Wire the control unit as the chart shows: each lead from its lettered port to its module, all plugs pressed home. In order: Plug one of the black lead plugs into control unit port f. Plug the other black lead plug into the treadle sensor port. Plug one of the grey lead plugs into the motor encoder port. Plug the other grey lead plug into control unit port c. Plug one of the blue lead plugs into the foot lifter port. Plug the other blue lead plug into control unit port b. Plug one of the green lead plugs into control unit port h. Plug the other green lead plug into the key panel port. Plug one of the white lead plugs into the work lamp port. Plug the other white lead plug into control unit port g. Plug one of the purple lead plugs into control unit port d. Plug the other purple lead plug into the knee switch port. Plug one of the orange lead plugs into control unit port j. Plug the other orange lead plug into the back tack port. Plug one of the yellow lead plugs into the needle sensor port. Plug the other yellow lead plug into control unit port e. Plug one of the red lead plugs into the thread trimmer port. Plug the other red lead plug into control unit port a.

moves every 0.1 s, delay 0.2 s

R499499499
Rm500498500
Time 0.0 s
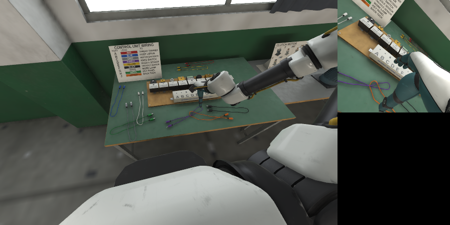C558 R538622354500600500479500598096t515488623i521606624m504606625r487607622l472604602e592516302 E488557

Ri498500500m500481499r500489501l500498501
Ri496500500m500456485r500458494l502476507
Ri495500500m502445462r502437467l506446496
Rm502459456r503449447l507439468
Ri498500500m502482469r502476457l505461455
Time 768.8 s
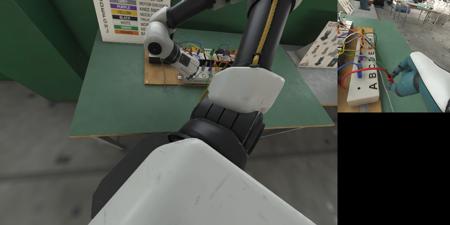C565 R536595350535584541586487451002t515535625i515560626m507545563r490543557l478542552e552509336 E450560

R498506518516506498500
R497513515514505499500
R497517510511503500500t501510497i501491497
R499518505506501500500t502511496i502489496r500500499
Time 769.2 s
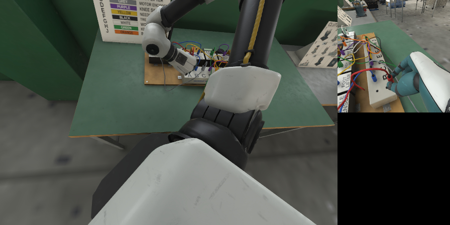C565 R535597358541574553582495443002t515535625i515560626m507545563r490543557l478542552e541507338 E450560

R500513501t502513496i502487496l501500499
R500507499501500501500t502511496i502489496
Rt501508498i501492498
hold
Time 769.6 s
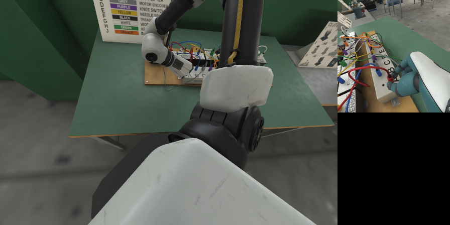C565 R535604360542569558581500441002t515536624i516559626m507545563r490543556l478542551e535509339 E450560

Rl500500501
hold
hold
R501497499
hold
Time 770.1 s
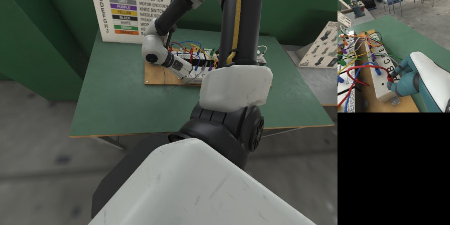C565 R535604360542569558581501441002t515535625i515560626m507545563r490543556l478542552e535509339 E450560

hold
hold
R502499504499500499500
R505500508498500498500
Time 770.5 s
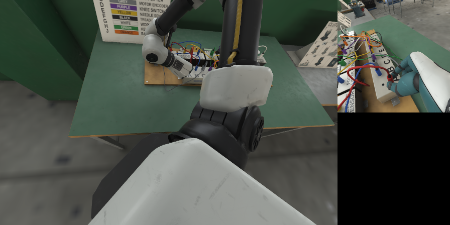C565 R535603360542569558581501441002t515535625i515560626m507545563r490543556l478542552e536509339 E450560

R507502512498500498500
R508502511499500498500
R507502510
R505502507499500499500
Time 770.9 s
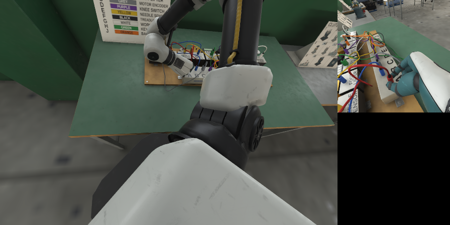C565 R538605365544570557581497441002t515535625i515560626m507545563r490543556l478542552e538512340 E450560

R502502503
R501502501
R500502500
R501502499
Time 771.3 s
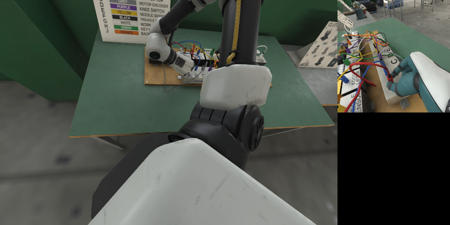C565 R539606367544570556581496441002t515535625i515560626m507545563r490543556l478542552e538513341 E450560

R500501498
R500501498
R500500499
R500500499
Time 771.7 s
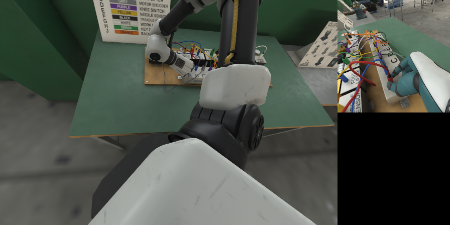C565 R539607367544570556581496441002t515535625i515560626m507545563r490543556l478542552e537514341 E450560

hold
hold
hold
Rt500509497i502491497
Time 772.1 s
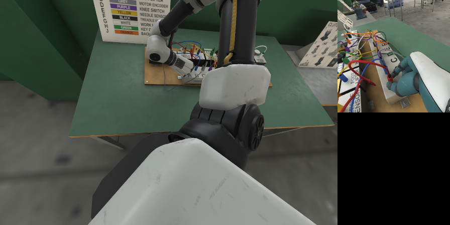C565 R539608367544570556581496441002t516535625i515560626m507545563r490543556l478542552e536514341 E450560

R500500499t500511496i502489496
Rt500513496i502487496l500500499
R500501499t500511496i501489496
R500502499t500513496i502488496
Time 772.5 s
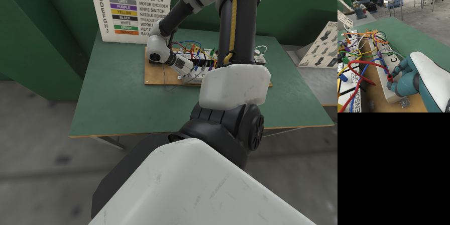C565 R539608367544570556581496441002t516536624i516559626m507545563r490543556l478542552e536514341 E450560

R501503499t500514495i502485495
R501503499t501516494i503484494
R501504500t501518493i503482493
Ri503481493
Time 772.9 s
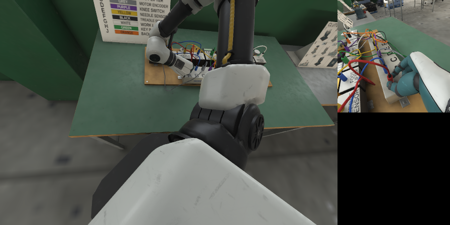C565 R539609367545570556581496441001t516536624i516559626m507545563r490543556l478542551e535515342 E450560

hold
Rt499517494
hold
hold
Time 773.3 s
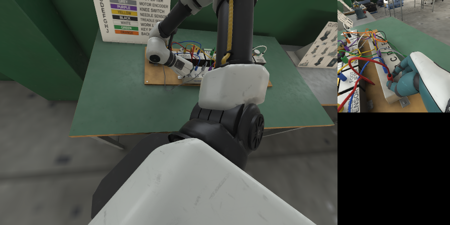C565 R539609367545570556581496441001t517537624i516559626m507545563r490543556l478542551e535515342 E450560

R501500499t499509497i501490497
R501498499t500501500i500500501
R501498499t500498500i500502500
Rt500496500i500504499
Rt499493500i499505499m500500502r500499502l500499501
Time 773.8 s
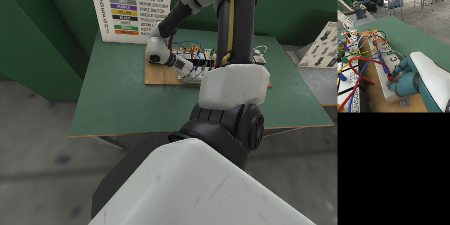C565 R539609367544570556581496441002t517536624i515561627m507545563r490543556l478542551e536515342 E450560

R500496498t499493500i499505499m500498506r500498504l501497503
R500491499500500499500t499496500i500502500m499499504r500499503l500499504
R501486499m499497505r500499506l501499503
R501483500499500499500i500499500m500498504l500501504
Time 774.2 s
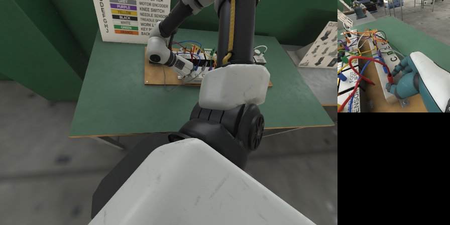C565 R539609367544570556581496441011t516529624i515566625m507544567r490541559l478540553e536514341 E450560

R501483500m500499504r500499505l501499504
R501489500r500500502l501499504
Rm500501502r500500502
R500498499l500500501
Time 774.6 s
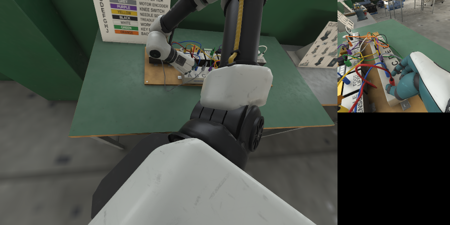C565 R540603367545570555581494441011t516528624i515566625m506542572r490540565l479539558e541512340 E450560

Rm500501502
hold
R500498498t499504500i500495500
R501500496
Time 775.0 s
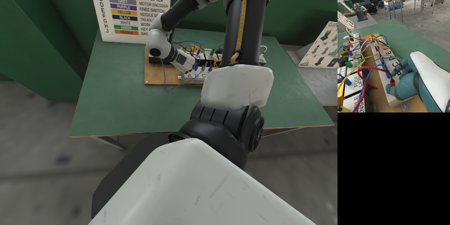C565 R540603367545570555581494441011t516528624i515566625m507543574r490541566l479539559e541512340 E450560

Rt500504500i501495500
Rt500504500i501495500
Rt500504500i501495500
Rt500504500i500495500
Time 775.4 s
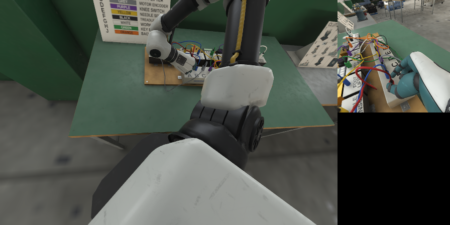C565 R540603367545570555581494441004t515533624i516560626m507543574r490541566l479539559e541513340 E450560

Rt500504500i500495500
Rt500504500i500495500
Rt500501500i500498500
Rt501508497i502491496m500500499r500500499l500500499
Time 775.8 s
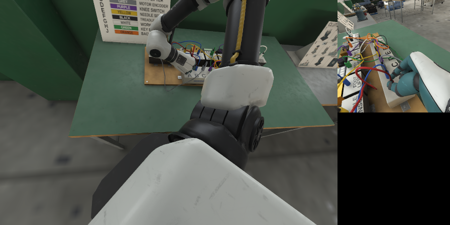C565 R540603367545570555581494441000t515536625i516556626m507543574r490541566l479539559e541513340 E450560

Rt502518493i504481492m500500497r500500497l501500497
Rt502524491i504476490
Rm500500497r500500497
Rt501519493i497482492m500500497r500500497l501500498
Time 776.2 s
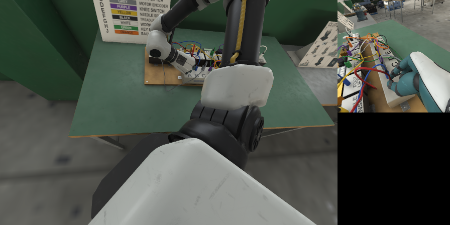C565 R540603367545570555581494441000t516538624i523552626m507543572r490540564l479539557e541513340 E450560

R500499499t503521492i501479490m500500497l500500498
Rm500500497r500500497l500500498
Rm500500497r500500497l500500498
Rm500500497l500501498
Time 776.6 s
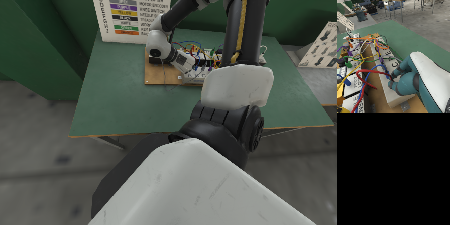C565 R540602367545570555581494441000t512538624i517553626m507543568r491540561l479539555e541512340 E450560

Rm500500497l500500498
Rt504518493i503483492m500500499l500500499
Rt504507498i501494497m500500504r499500503l500500503
Rt503497500i499505499m500499507r500500504l500499503
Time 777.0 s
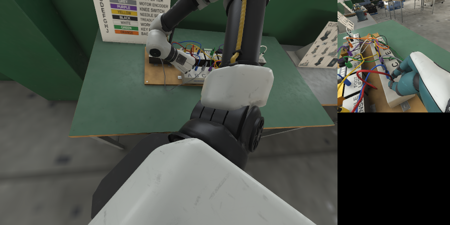C565 R540602367545570555581494441000t512538624i517553626m507543565r491540558l479539552e541512340 E450560

R501499498t503495500i499507500m500499507l500500506
Rt502495500i498507500m500500505r500500502
Ri499505500r500500502
Ri500501500l500500502
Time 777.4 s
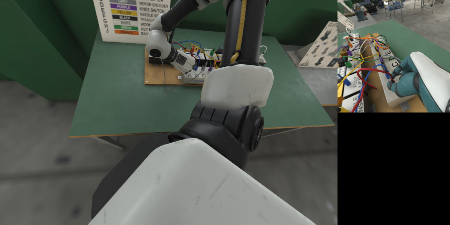C565 R540603367545570555581494441002t515534624i516559625m507543573r491540562l479539558e541512340 E450560

Rm500501501r500500502
Rr500500502
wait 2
R501499499t500504500i501496500
hold
R501499500t500504500i500495500
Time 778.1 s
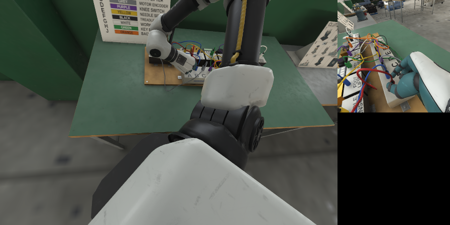C565 R540603367545570555581494441003t515533624i516560625m507544574r490540565l478539560e541513340 E450560

Rt500504500i500495500
Rt500504500i500495500
Rt500502500i501495500
Rt500505498i501494497m500500499l501500499
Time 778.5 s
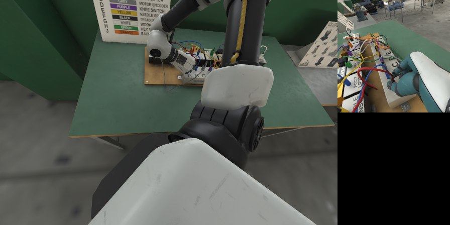C565 R540603367545570555581494441000t515538624i516555626m507544574r490540565l478539560e541513340 E450560

Rt501512496i502487495m500500497r500500497l501500497
Rt501514495i502486494
Ri502488496m500500497l501500497
Rt500508498i501493498m500500497r500500497l501500497
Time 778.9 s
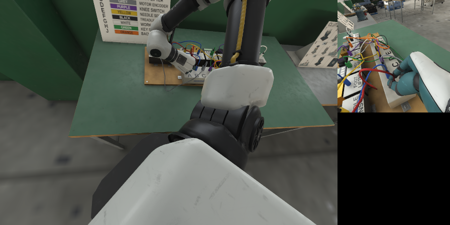C565 R540603367545570555581494441000t516541623i517549624m507544572r491540563l479539558e541513340 E450560

Rt500506498i501495498r500500498l500500499
Rt500499500i500503500m500500501r500500501l500500501
R500499498t500491500i499512500m500500504l500500503
Rt500488501i498515501m500500505l500500503
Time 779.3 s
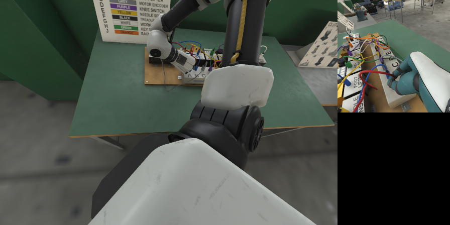C565 R540603367545570555581494441000t516540624i517551625m507544570r491540562l479539556e541513340 E450560

Rt499489501r500500502
Ri499506500l500500502
Rt500498500r499500502l500500501
hold
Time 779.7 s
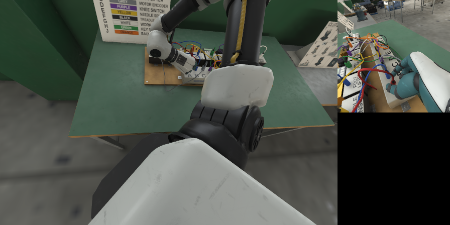C565 R540603367545570555581494441011t515528625i515565625m507544575r491540564l479539559e541513340 E450560

Rr500500501
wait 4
R499497498
R499496497
hold
hold
hold
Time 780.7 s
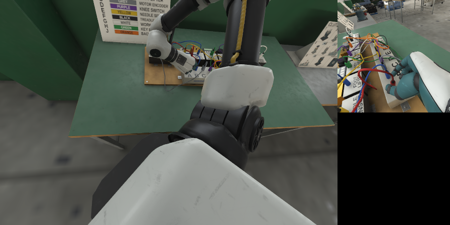C565 R540603367545570555581494441012t515528625i515565625m507544575r490540565l479539560e541512340 E450560

R499500496t500506500i500496500
R498501494
R498500495i500496500
Rt500505500i501496500
